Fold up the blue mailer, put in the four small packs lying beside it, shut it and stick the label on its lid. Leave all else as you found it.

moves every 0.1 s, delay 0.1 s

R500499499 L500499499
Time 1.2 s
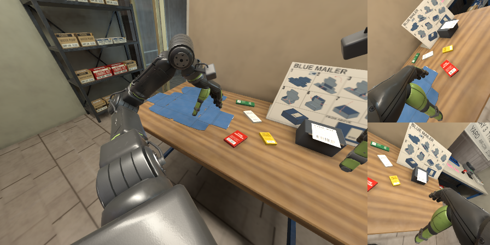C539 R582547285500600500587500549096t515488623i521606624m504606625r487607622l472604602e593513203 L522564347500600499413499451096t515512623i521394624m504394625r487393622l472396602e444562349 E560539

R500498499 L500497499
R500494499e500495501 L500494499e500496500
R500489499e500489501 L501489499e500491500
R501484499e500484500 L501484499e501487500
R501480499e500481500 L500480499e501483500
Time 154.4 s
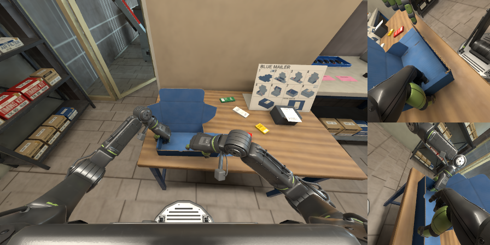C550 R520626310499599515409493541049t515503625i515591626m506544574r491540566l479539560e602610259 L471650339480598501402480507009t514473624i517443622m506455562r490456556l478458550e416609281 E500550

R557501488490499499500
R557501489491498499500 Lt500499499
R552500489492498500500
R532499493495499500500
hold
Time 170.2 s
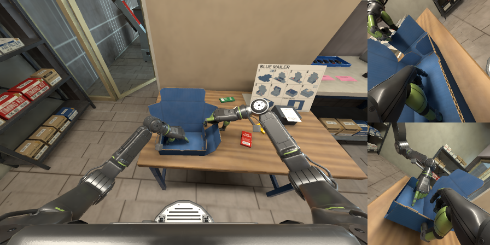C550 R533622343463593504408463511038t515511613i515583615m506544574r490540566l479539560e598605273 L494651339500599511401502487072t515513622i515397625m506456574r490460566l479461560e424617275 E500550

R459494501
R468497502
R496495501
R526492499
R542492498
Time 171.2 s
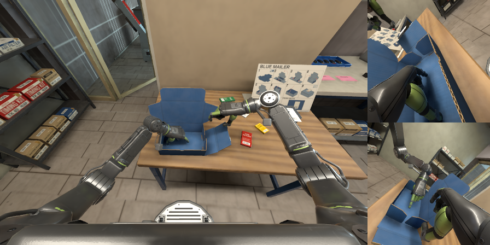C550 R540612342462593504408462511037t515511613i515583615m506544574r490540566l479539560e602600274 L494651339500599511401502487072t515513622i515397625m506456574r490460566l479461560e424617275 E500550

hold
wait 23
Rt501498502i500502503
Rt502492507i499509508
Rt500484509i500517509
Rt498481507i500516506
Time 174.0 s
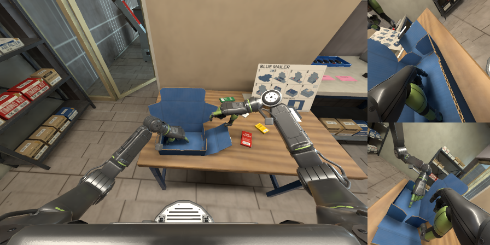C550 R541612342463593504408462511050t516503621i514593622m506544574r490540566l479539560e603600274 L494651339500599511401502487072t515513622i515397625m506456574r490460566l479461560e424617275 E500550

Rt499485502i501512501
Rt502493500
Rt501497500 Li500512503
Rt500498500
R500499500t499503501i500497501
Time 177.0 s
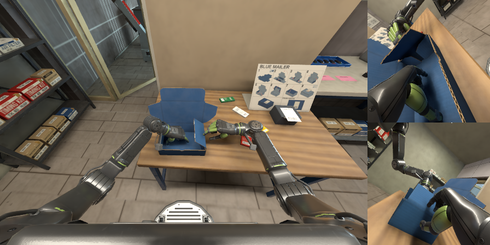C550 R530634338427568505432427504026t515517624i515573625m506544574r490540566l479539560e588617265 L493651339500599511401502487072t515513622i516397625m506456574r490460566l479461560e424617275 E500550

R498505500i499506500 Lt502495501i501511503
R501506500r501500500
R500509500
R499510500
R498510500 Li501511502
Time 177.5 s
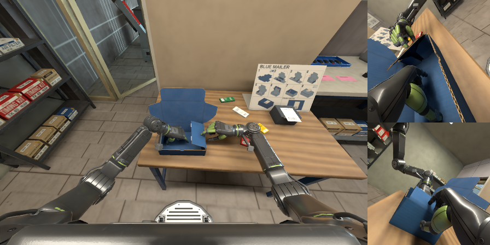C550 R530637338426567505433426504031t515517624i514582625m506544574r491540566l479539560e587617265 L494651340500599511401502487071t515513622i515397625m506456574r490460566l479461560e424617276 E500550

R498508500i501496501
Ri501494501
Ri501492500
Ri501491500 Lt503495501i501512503
Ri501491499
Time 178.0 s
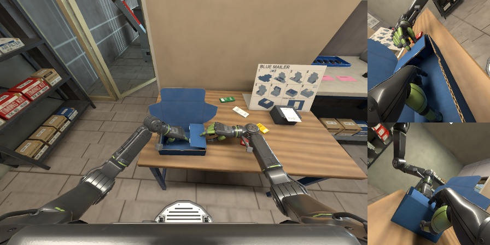C550 R529638338426567505433426504031t515517624i515581626m506544574r491540566l479539560e586618265 L494651339500599511401502487072t515513622i515397624m506456574r490460566l479461560e424617276 E500550

Ri501490499
R500504501499500496500t500503500i501495500
R500508502499500491500t500507499i501493499m500500499r499500498l500500499
R500509502499500487500m500500498l500500498
R499507501499500483500i500493499m500500497r500500498e513492503
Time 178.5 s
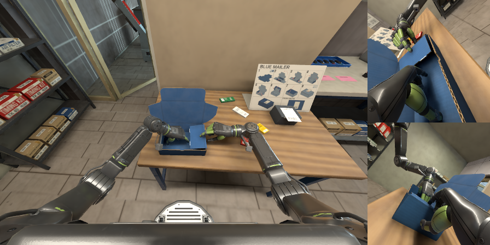C550 R529640339431573504428431505026t515521624i515580625m506544574r490540565l479539559e587617266 L494651340500599511401502487072t515513622i515397624m506456574r490460566l479461560e424617276 E500550

R498506501499500480500r500500498l500500498
R497507501499500478500
R496509501498500477500r500501499
R496509501498500477500t500502500i501493500m500500499
R495510500498501478500t500506499i501489499r500501499
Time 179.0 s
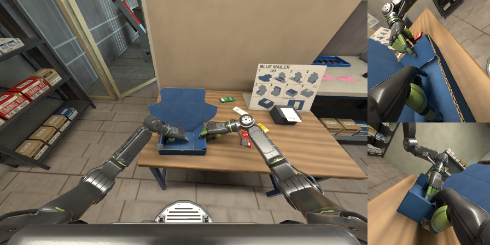C550 R528642339465594502407465505022t515524623i515577625m506544568r490541563l479539557e593611271 L494651340500599511401502487072t515513622i515397624m506456574r490460566l479461560e424617276 E500550

R494514500498501478500t500507499i501489499m500500501l500501499 Lt504496501
R493518500498500477500t501508499i501488499m500501502r500500498
R493521499497499476500t499492502i499501501m500501510r500499503l500500502
R495522499496500477500t499490502i499504501m499501513l500500502
R497521498496500479500t499489501i499506501m499500516r500499503
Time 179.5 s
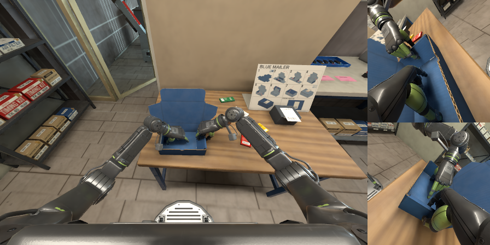C550 R525644340501600502400501507019t515524624i515572625m507543563r490540563l478540558e590607280 L494651340500599512401502487071t515513622i515397624m506456574r490460566l479461560e424617276 E500550

R500520498496500482500t500496500m499501517l500500501 Lt504496501
R504511501498501488500m500501508r500500503
R505505501499501493500i500499500m500501504r500500504
Ri500498500m500501503
Rr500500504l501499501
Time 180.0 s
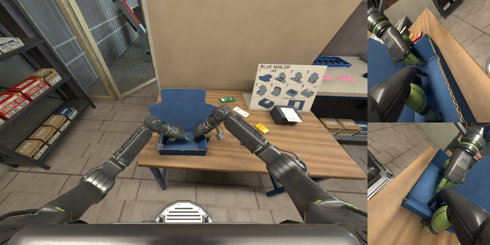C550 R525648339521598500402520506025t515520624i515575626m506544580r490541565l478540559e586605284 L494651339500599511401502487071t516513622i516397624m506456574r490460566l479461560e424617276 E500550

Rm500499500
Rm500498498
Rt500505500m500499494r500499501
Rr500499500
hold
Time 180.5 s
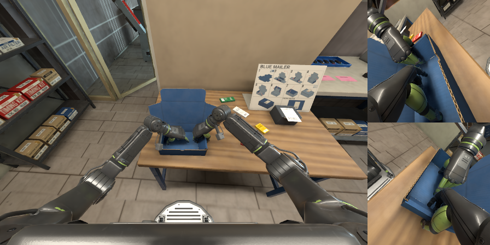C550 R525648339521598500402521506021t515522624i515573626m506544577r490541567l479539560e586605284 L494651339500599511401502487071t516513622i516397624m506456574r490460566l479461560e424617276 E500550

Rt500504500
Ri501494499r500500499
Rt502518495i503479495m500500497r500500497l500501498
Rt504532488i505467488l500500497
Rt505536484i505467486m500500497r500500497l501500497
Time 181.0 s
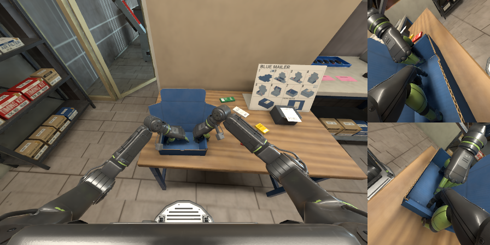C550 R525648339521598499402521506011t515528624i519563624m506544573r490542565l479539558e586605284 L494651339500599511401502487071t516513622i516397625m506456574r490460566l479461560e424617275 E500550

R503500499t504537483m500500497r500500497l501500497
Rt504536483i498478489m500500497r500500497 Li500511503
Rt505536483i501487494m500500497r500500497l500500498
Rm500500497r500500497l500500498 Li500511502
Rt506536482i502487494m500500497r500500497
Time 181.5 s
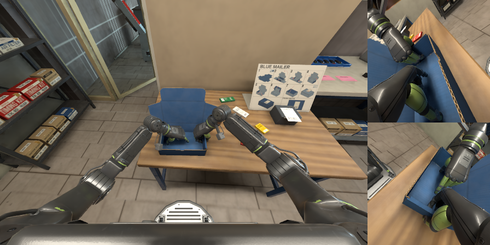C550 R526648339522598499403522506000t515533623i521550621m506544568r490543562l479540556e586605284 L494651339500599511401502488071t516513622i516398625m506456574r490460566l479461560e424617275 E500550

Ri500486493m500500497r500500497l500500498 Li500510502
Rm500500497r500500497
Ri503487493m500500497r500500497l500501498 Li500511503
Rr500500497
Rt507535482m500500497l500501498
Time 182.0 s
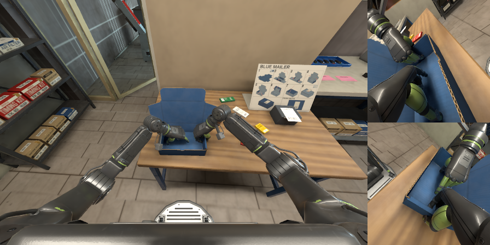C550 R526648339522598498403522505000t515533623i517550620m506545565r490545560l479541554e585605284 L494651339500599511401502488071t516513622i515398625m506456574r490460566l479461560e424617275 E500550

Li500511502
hold
Ri502488494m500500499l500501498 Li500510502
hold
Li500511503
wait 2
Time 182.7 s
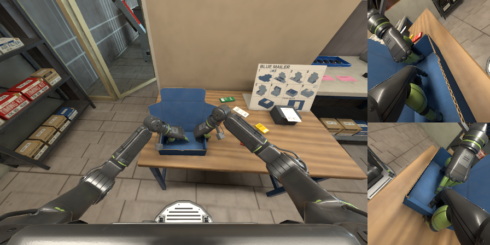C550 R526648339522597498403522506000t515533623i517550620m506546564r490545559l478543552e586605284 L494651339500599511401502488071t516513622i515398625m506456574r490460566l479461560e424617275 E500550

hold
Li500510502
Rt508536482i502489495l500499499
Li500509502
hold
Rt508537481
Li501509502
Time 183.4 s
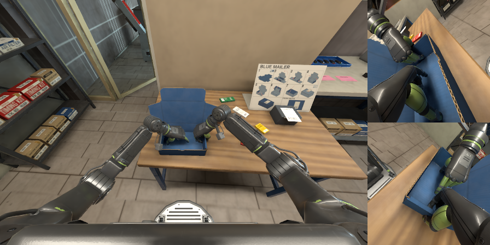C550 R526648339522597499403522505001t515533623i518551621m506546564r490545559l478542552e586605284 L494651339500599511401502488071t516513622i515397624m506456574r490460566l479461560e424617275 E500550

Li501510502
hold
hold
Li500511503
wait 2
Ri501490495
hold
Rt509537480i502490496
hold
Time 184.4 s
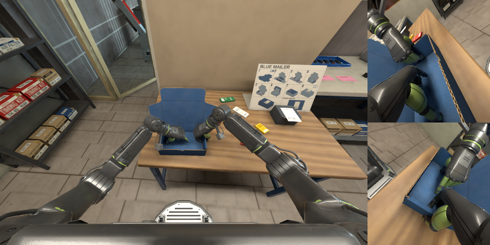C550 R526648339522597499403523505001t516533623i518551621m506546564r490545559l478542552e586605284 L494651339500599511401502488071t516513622i515398625m506456574r490460566l479461560e424617275 E500550

R499501500t506526489i501494497 Li501510502
R499502500t501506498i500498499r500500499
R499504500t499499500i499501500r500500501l500500501 Li501509502
R500505500t500497500i500504501r500500501l500500501
R500506500t500493500i499509502m500500502r500499501 Li501510503
R499504500i498515503m500499505r500498503l500499501 Li500511503
R499503500t500495501i498512503m500498508r500499502l501497503
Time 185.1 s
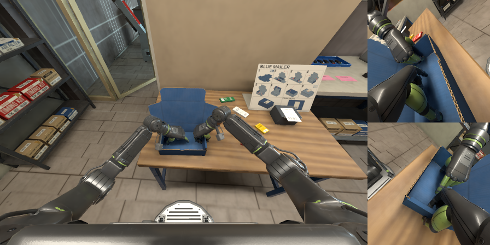C550 R525650339521598499402521506007t515528623i517555622m506545563r490545560l478542552e586606284 L494651339500599511401502487071t516513622i515397625m506456574r490460566l479461560e424617275 E500550

R498501500t500499501i499508502m500499504r500497504l500499503
Ri499505502m500500502l501498505 L497511497499499501500i501510502
R498500499i499507502m500500502r500499502 Li501509502
Ri498508502m500500502r500499501 Li501508502
Ri498509502m500500502r500499501l500500502 Li501508502
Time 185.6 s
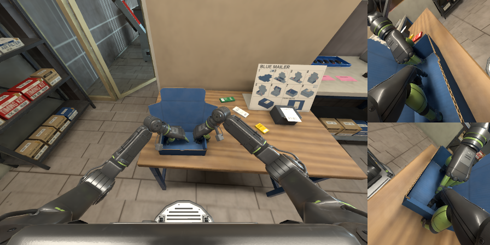C550 R525651339521598499402521507015t515524624i516564624m506544570r490541564l479539558e585606284 L494651339500599511401502487071t515513622i515398625m506456574r490460566l479461560e424617275 E500550

R499501500i498509502m500500502
Ri499510502m500500502r500499501
Ri499510501m500500502 Li501509502
Ri499511501m500500502
R499500500t500497501i498515501
R501491501500499498500t500497500i498515501 Li501510502
R503481503i499513501
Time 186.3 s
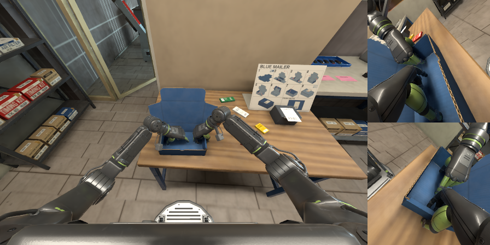C550 R525649339521598499402521506023t515522625i514577626m506543574r490540566l479539560e585605284 L494651339500599511401502487071t515513622i515397624m506456574r490460566l479461560e424617275 E500550

R503474503500500502500i500501500 Li501511503
R503472500500500506500i501493499
R504472500500500511500i501492499
R507473500500500514500i501494499
R511478499501500516500i500497500
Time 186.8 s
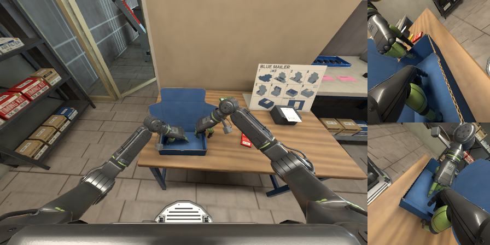C550 R527635339507600499400507506022t515521624i515574625m506543574r490540566l479539560e590603283 L494651339500599511401502487071t515513622i515398625m506456574r490460566l479461560e424617275 E500550

R514484499501500516500
R516492500500500513500
R515500500500500509500
R509506499500500505500
R504508499
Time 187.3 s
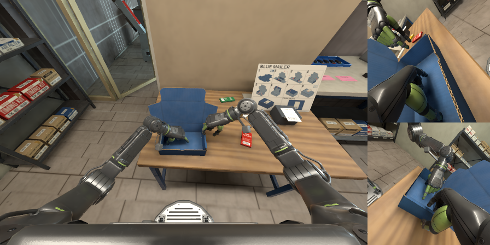C550 R533631339487599501401487506022t515521624i515573625m506543574r490540566l479539560e596604277 L494651339500599511401502487071t515513622i515398625m506456574r490460566l479461560e424617275 E500550

R500509500 Li501510502
R499507500
R500507500
R500508500
R500508500 Li501511503
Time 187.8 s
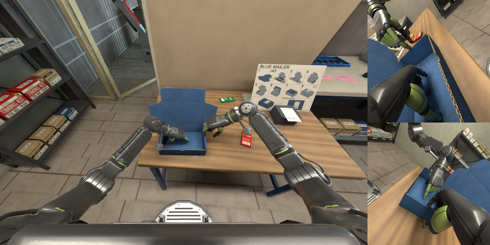C550 R534633340485599501401484506022t515521624i515572625m506543574r490540566l479539560e596605276 L494651340500599512401502487071t515513622i515397624m506456574r490460566l479461560e424617276 E500550

hold
hold
hold
Ri500500501
R500507500t500493500i500508501 L497510498t502487504i501514503
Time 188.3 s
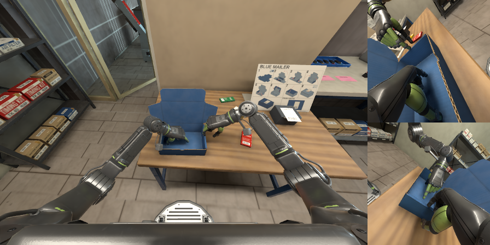C550 R533633340484599501401484506022t515521624i515572625m506543574r490540566l479539560e596605276 L494651340500599512401502487071t515513622i515398625m506456574r490460566l479461560e424617276 E500550

R500501500t500488500i500514500 L497504498t500479503i500515501
R501493499i500516500 L497495499t500480503i500514501
R502479495499502498500i500516500 L497478498i501512500
R508467490500506498500i500503500 L498460497t500495500
R522468484499515497500i500497500 L500449495t501488500i501513500m500500498r500500499l500500499e500490513
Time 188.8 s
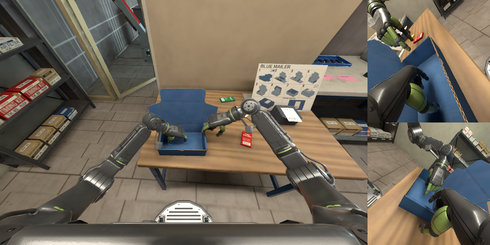C550 R536626337487599501401487510042t515510624i515590625m506543574r490540566l479539560e600602274 L493642337499599510401500487044t515493625i515413626m506456574r490460566l479461560e423615276 E500550

R536475480498523497500i500495500 L499449494500499500500t500498499i500503500m500501500r500500501l501500500
R544479480498527496500 L491455493499496499500i500502500r500500501
R545482482498528496500 L478464493499493499500i500496499m500500501l500500501
R544482483498529496500i500499500 L462474491498488499500i500498500
R544482482497529496500 L449482488497483499500
